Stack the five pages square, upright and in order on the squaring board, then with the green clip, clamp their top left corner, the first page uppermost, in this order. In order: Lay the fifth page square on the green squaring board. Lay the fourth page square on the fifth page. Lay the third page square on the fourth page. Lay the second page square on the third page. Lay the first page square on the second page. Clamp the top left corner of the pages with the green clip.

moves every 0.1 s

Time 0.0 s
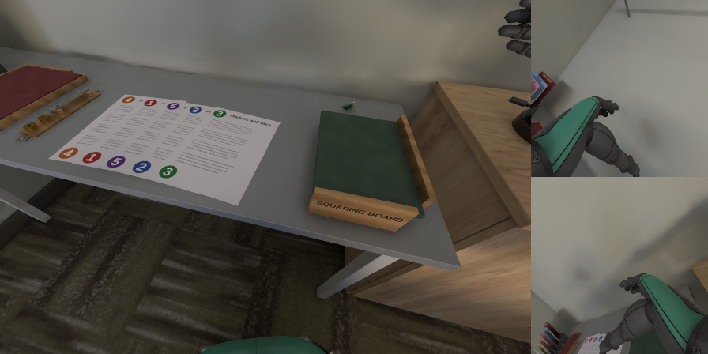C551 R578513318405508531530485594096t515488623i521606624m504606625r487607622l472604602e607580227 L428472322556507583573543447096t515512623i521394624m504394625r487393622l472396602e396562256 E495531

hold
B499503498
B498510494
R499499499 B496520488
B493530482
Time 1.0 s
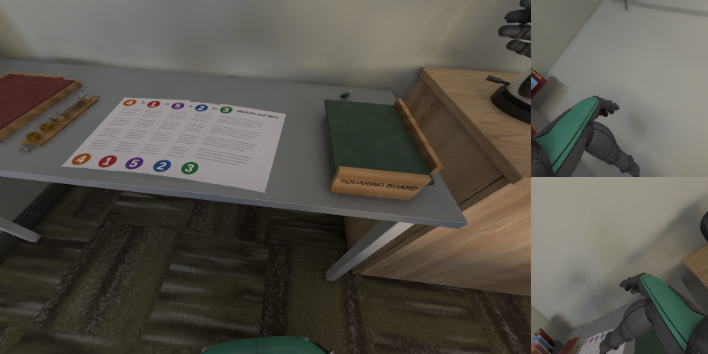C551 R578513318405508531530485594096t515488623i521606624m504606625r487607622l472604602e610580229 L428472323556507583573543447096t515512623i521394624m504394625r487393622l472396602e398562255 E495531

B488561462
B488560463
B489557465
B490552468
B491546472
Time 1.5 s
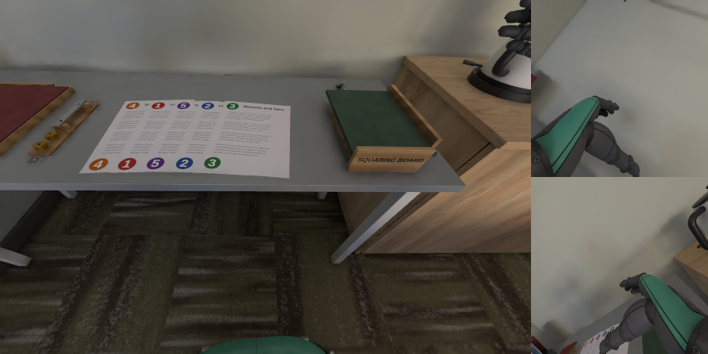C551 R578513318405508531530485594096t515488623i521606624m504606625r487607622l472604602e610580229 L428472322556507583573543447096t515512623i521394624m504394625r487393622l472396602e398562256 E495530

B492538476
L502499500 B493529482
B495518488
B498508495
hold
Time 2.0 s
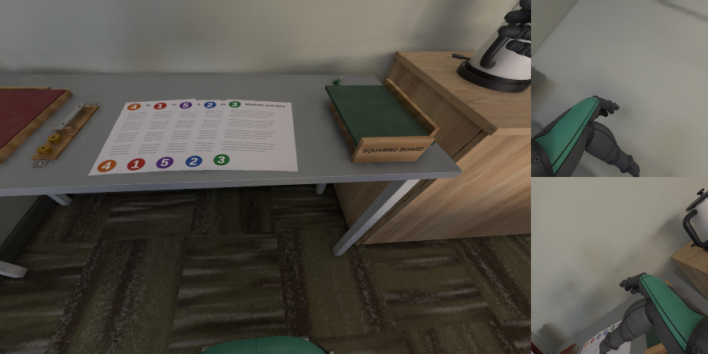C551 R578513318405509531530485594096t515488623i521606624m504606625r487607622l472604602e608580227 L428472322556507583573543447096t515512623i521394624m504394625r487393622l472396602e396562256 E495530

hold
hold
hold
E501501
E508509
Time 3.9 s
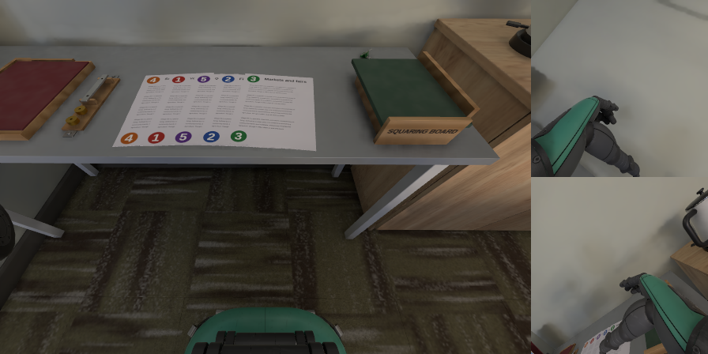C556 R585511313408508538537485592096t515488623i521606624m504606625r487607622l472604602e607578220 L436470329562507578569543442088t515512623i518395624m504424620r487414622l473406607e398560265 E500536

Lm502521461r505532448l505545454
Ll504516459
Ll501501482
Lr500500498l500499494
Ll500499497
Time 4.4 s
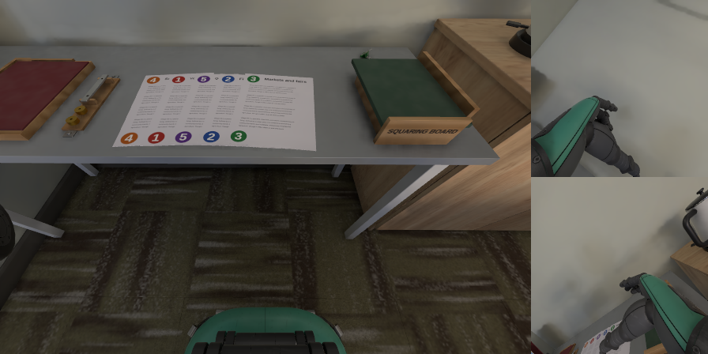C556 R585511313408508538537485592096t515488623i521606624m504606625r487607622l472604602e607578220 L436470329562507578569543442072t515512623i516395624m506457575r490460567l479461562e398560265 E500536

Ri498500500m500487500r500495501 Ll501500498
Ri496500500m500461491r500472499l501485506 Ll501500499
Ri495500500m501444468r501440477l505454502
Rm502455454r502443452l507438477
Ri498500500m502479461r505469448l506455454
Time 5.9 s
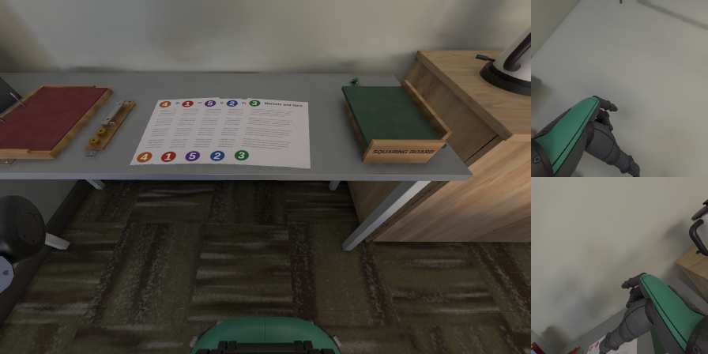C552 R584512318408508538537484592072t515488623i515606624m506544575r490540567l479539560e608579225 L436471334562506578569544442072t515512623i516395624m506457575r490460567l479461560e405563272 E500536

R500479501e499474494 L500480502e511480493
R500481501e499475493 L500481501e510481492
R500480500e500474494 L500480501e510480493
R500481501e500475494 L500481502e511481494
R500482502e500475494 L500483503499500500500e513482494
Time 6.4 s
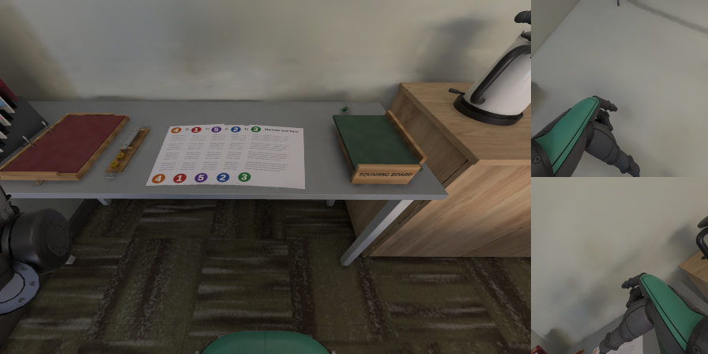C548 R584516326408508538537484592072t515488623i515606624m506544575r490540567l479540560e608581229 L435476341562506578569544442072t515512623i516395624m506457575r490460567l479461560e410568276 E500536

R500488502499500500500e498477492 L500488503e514486492
R500495502e498484493 L500495503e513493493
R500500501499501500500 L500500502499500500500e508499497
L500502502
R500499501
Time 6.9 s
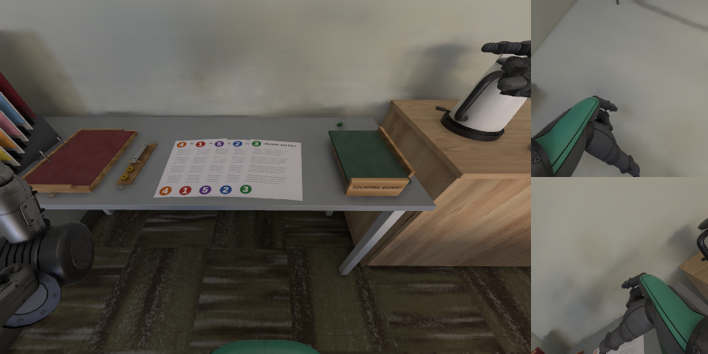C546 R584522330408508539537485592072t515488623i515606624m506544575r490540567l479540560e607583230 L435482346562507578568543441072t515512623i516395624m506457575r490460567l479461560e415573277 E500536

hold
hold
R500498499500499501500
R498497501499498504500
R496494503499497509500
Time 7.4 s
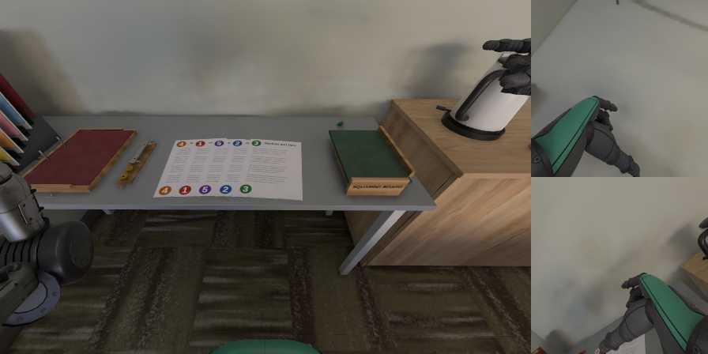C546 R584522331408506538536486592072t515488623i515606624m506544575r490540567l479540560e607583230 L435481346562507578568544441072t515512623i516395624m506457575r490460567l479461560e415573277 E500536

R493491505498496515500
R491489507497494521500e497502506
R490486509495492527500e498502507
R491484511493490533500e496503509
R492483514491488538500e494504512
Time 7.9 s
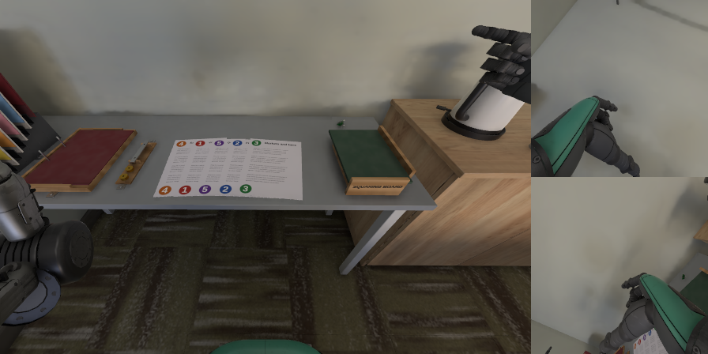C546 R580514334408471527526507596072t515488623i515606624m506544575r490540567l479540560e605584234 L435481346562507578568544441072t515512623i516395624m506457575r490460567l479461560e415573277 E500536

R492483517489486543500e493504514
R494485521486483547500e492504516
R496488525483480551500e491503517
R497493530480477554500e490502519
R495501536477475557500e489502519
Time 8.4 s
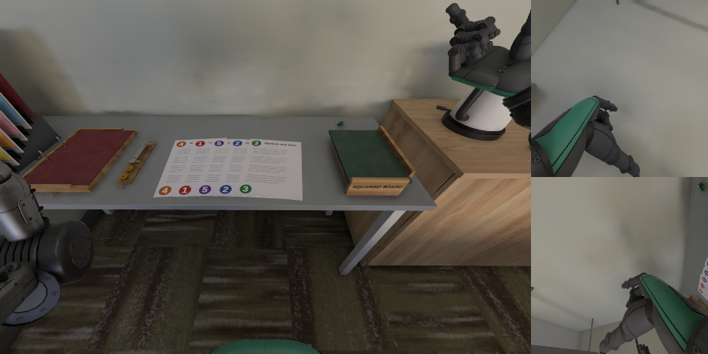C546 R579505345453414521474536590072t515488623i515606624m506544575r490540567l479540560e601586243 L435481346562507578568544441072t515512623i516395624m506457575r490460567l479461560e415573277 E500536

R493510542474473559500e489502520
R488519546472472560500e489500521
R481529549470471560500
R472538550467471560500
R463548549465471560500
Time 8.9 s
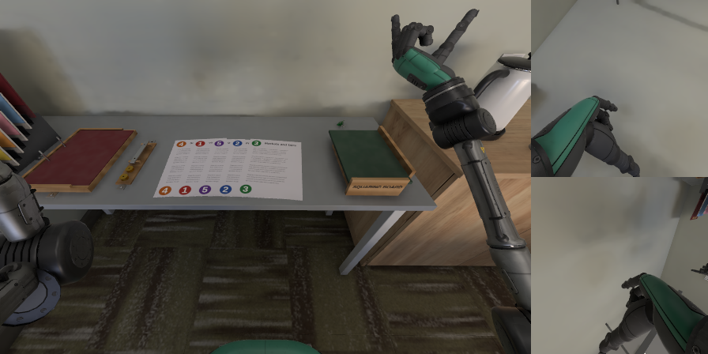C546 R575514368522421557414512549072t515488623i515606624m506544575r490540567l479540560e594586254 L435481346562507578568544441072t515512623i516395624m506457575r490460567l479461560e415573277 E500536

R453556544463473560500
R443562538462475558500e488495522
R436565529460479555500e490492522
R435567519459483551500e490491521
R450577513457493542500e491491517
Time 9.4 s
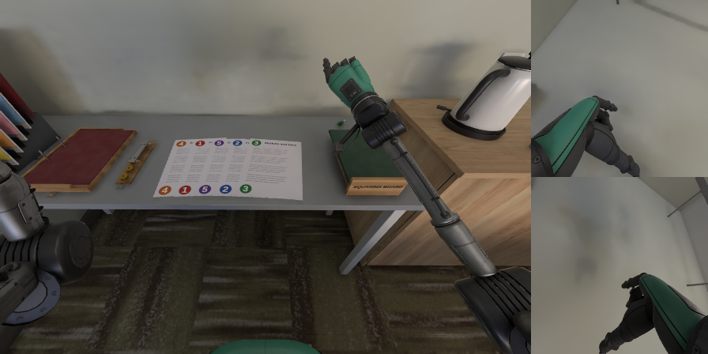C546 R544552390522518596427439529072t515488623i515606624m506544575r490540567l479540560e587583265 L435481346562507578568543441072t515512623i516395624m506457575r490460567l479461560e415573277 E500536

R474590508455504529500e493492514
R475579506455507529500e488490520
R454549503459506537500e478486528
R436520500462506541500e472480533
R433507494465506537500e471478531
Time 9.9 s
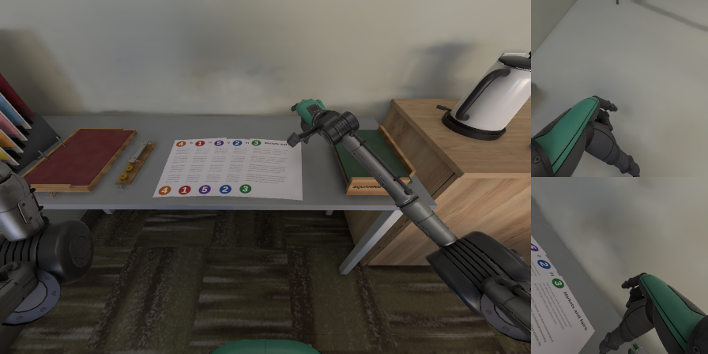C546 R521586391492584553469447579072t515488623i515606624m506544575r490540567l479540560e578577277 L436481346562507578568544441072t515512623i516395624m506457575r490460567l479461560e415573277 E500536

R439502490467506531500e473478526
R446499487471507526500e476479522
R454496486474507520500e479480518
R462495486478506515500e482482514
R469494488482504512500e485484511
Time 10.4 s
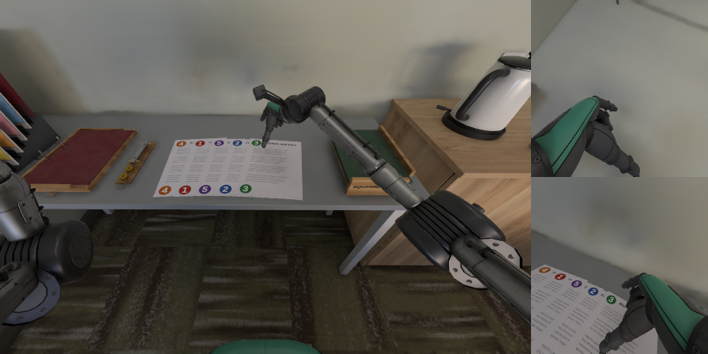C546 R494587383457590511495486599072t515488623i515606624m506544575r490540567l479540560e566567287 L435481346562507578568543441072t515512623i516395624m506457575r490460567l479461560e415573277 E500536

R477495490486504508500e489488508
R486496493490503505500e492492506
R493497496e496496503
R498498499498500501500
hold
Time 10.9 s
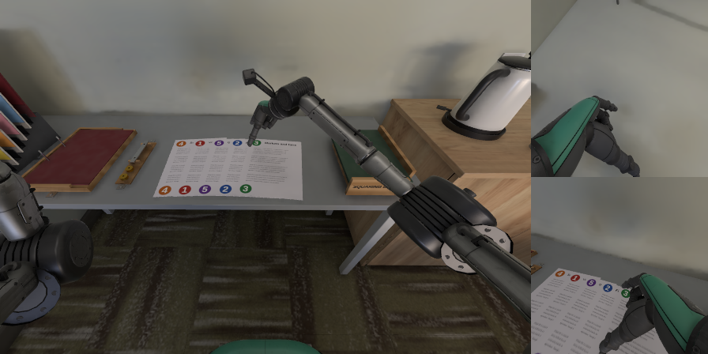C546 R486585380450587499500501600072t515488623i515606624m506544575r490540567l479540560e562563290 L435481346562507578568543441072t515512623i516395624m506457575r490460567l479461560e415572277 E500536

hold
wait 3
R501499499
hold
hold
hold
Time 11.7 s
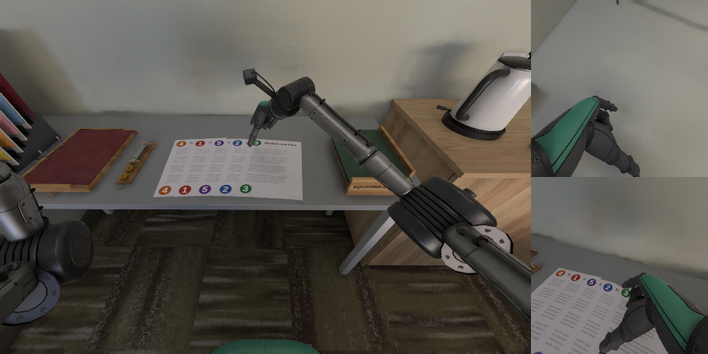C546 R486585380450587499500501600072t515488623i515606624m506544575r490540567l479540560e562563290 L435481346562507578568544441072t515512623i516395624m506457575r490460567l479461560e415573277 E500536

R500507500 L500511500500497501500t500496501i499509501
R500515500 L500524501500494503500t500491501i499514501
R500526500 L500539502500492506500t500489501i500515501
R500532500 L500548502499490509500t500487500i500513500
R500536500 L500554501499489511500t500488500i500513500
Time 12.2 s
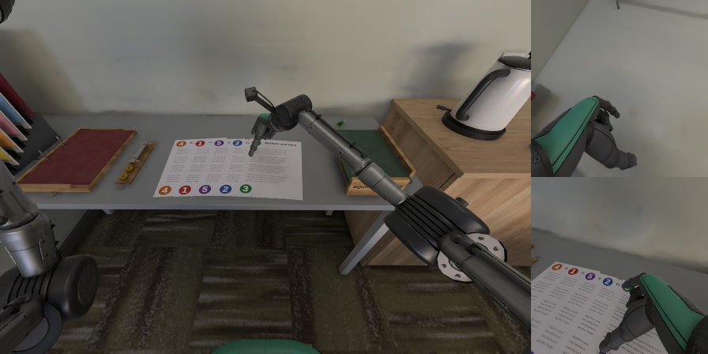C546 R487596380450587499500502600072t515488623i515606624m506544575r490540567l479540560e561567288 L435498347551514585571550450047t515498624i515415625m506457575r490460567l479461560e416583268 E500536

R500533500501500500500 L500555501500490513500t500488500i500512500
R500529499 L499555502500492514500t500487500i500512500e498528453
R500525499 L499554502499493515500t500489500i500511500e496522452
R499518500 L500554502499495516500t500490500i500505500
R500511500 L500554502499496517500t500491500i500504500
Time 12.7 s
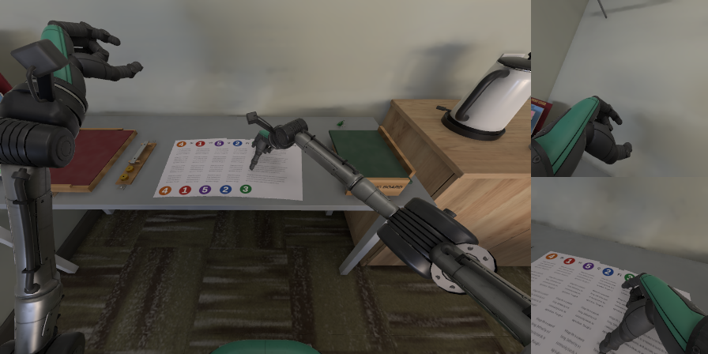C546 R486609380450587499500501600072t515488623i515606624m506544575r490540567l479540560e560571286 L434528348535525590561567458022t515480624i515430625m506457574r490460567l479461560e416597244 E500536

L499555503498498518500t500499499i500505499m500500499r500499499
R501502500 L499554503498500519500t501490498i502515497m500500497r500500498l500500498
L499553503497502519500t500497500i500500501m499500500r500499500l500500499
L499553503497503518500t500493499i500503499m499500500r500500499e480494471
L500550503496505518500t499502501i499493501m500500502r500500501l500500501e477490477
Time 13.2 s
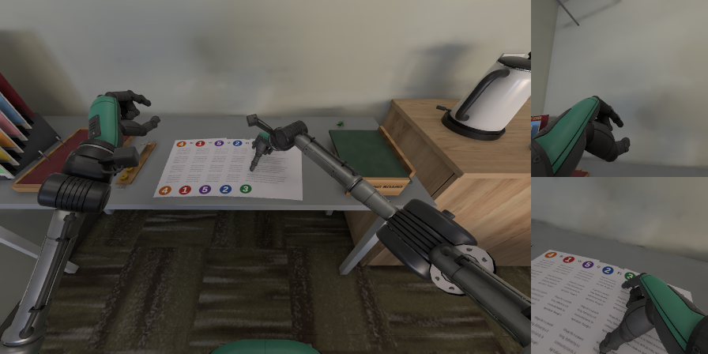C546 R487610380450587499500501600072t515488623i515606624m506544575r490540567l479540560e559572286 L433553349526538589538581455011t516473624i516436625m506457573r490460566l479461559e411598225 E500536

R500499500 L500549503496506518500e475487482
L499547503495508517500e473483487
L499547503494509516500e472480492
L499544503494509515500e470477498
L500543503494510515500e470475503
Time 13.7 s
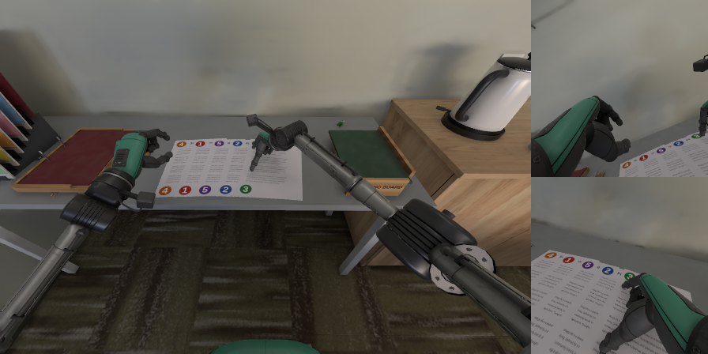C546 R487610380450587499500501600072t515488623i515606624m506544575r490540567l479540560e559572286 L433578351524553581506583444015t515475624i515432625m506457575r490460566l479461559e398590219 E500536

L500543503493511515500e470474508
L500541503493511513500e473473512
L499540502494509510500
L499536502496507507500
L500529501
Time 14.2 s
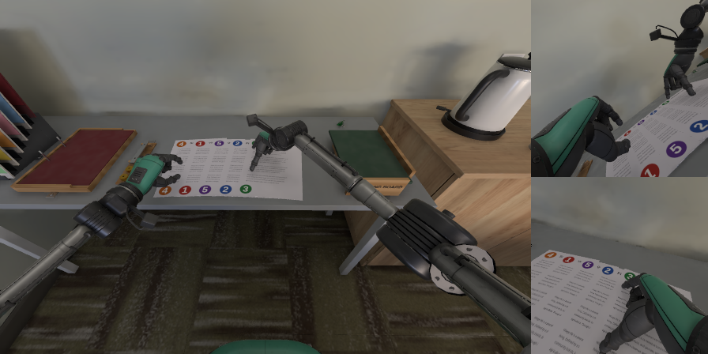C546 R487610380450587499500501600072t515488623i515606624m506544575r490540567l479540560e559572286 L432600351524566571480575437015t515475624i515432625m506457575r490460566l479461560e388580223 E500536

L501519500499501501500
L501510499
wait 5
L500499500
hold
hold
hold
R500501500
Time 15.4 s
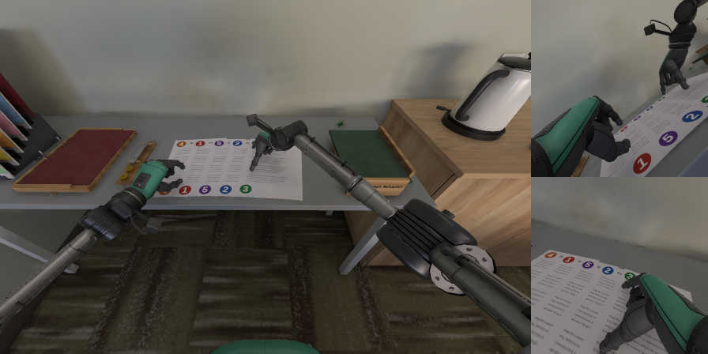C546 R487610380450587499500501600072t515488623i515606624m506544575r490540567l479540560e559572286 L432605351525567570479574437015t515475624i515432625m506457575r490460566l479461560e389582224 E500536

R500503500
R500505499 L500500500
R500505499 L500502500
R500505500 L501503500
R500505500 L501504500
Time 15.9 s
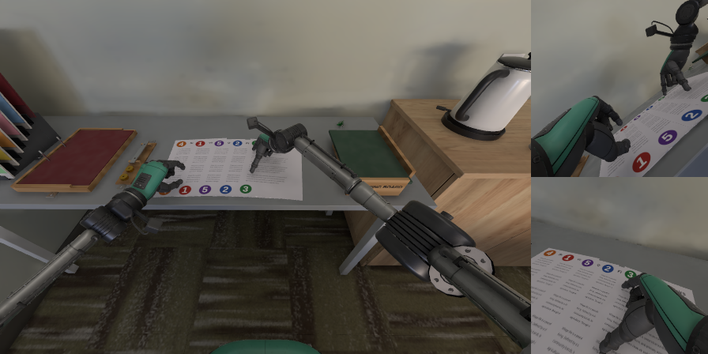C546 R487613380450587499500501600072t515488623i515606624m506544575r490540567l479540560e559572285 L432606352525567570479574437015t515475624i515432625m506457575r490460566l479461560e389582224 E500536

R500505500 L500505500
R500505500 L500506500
R500505500 L500506500
R500506499 L500505500
R500506499 L500505500
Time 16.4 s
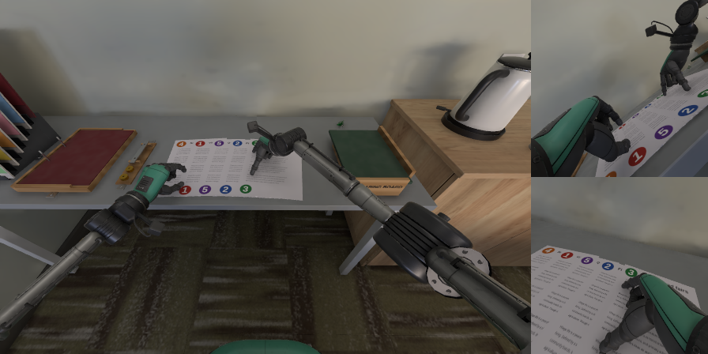C546 R487615380450587499500501600072t515488623i515606624m506544575r490540567l479540560e558573285 L432609352525567570479574437015t515475624i515432625m506457575r490460566l479461560e391584223 E500536

R500505499 L500505499
R500505500 L500505499
R500507500 L500506500
R500500500 L500499500
L500497501
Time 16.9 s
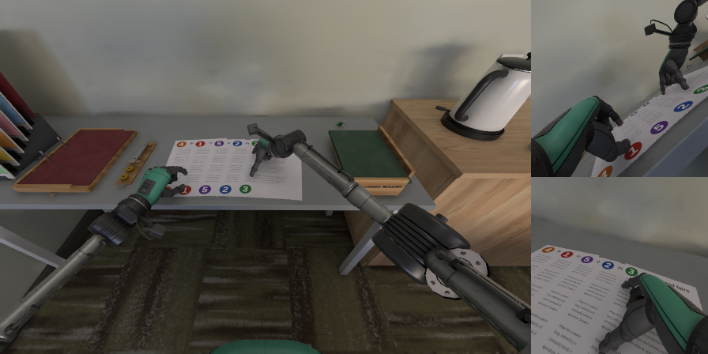C546 R486616380450587500500500600072t516488623i516606624m506544575r490540567l479540560e558573285 L433611352525567570479574437015t515475624i515432625m506457575r490460566l479461560e392585224 E500536

hold
Ri499500500
hold
hold
R501502500 L500502500
R501503499499501500500 L500504500
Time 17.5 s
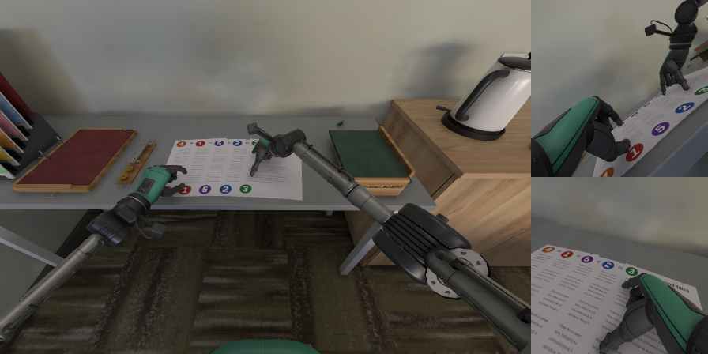C546 R486616380450587500500500600072t516488623i515606624m506544575r490540567l479540560e558573285 L433611352525567570479574437015t515475624i515432625m506457575r490460566l479461560e392585223 E500536

L499505500
Ri499499500 L499505500
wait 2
Rt499500500 L500500500
Ri498498501
hold
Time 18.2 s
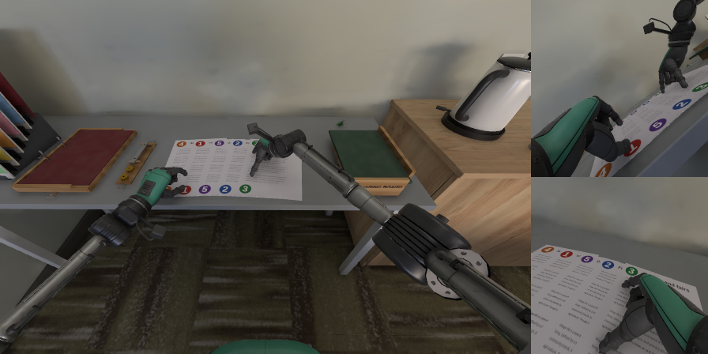C546 R487616380450586500500501600072t516488623i516607623m506544575r490540567l479540560e558573285 L432613352525567570479574437015t515475624i515432625m506457575r490460566l479461560e393585223 E500536

Ri498497501
hold
Rt498500500 L500501500
L500503500
L500504500
hold
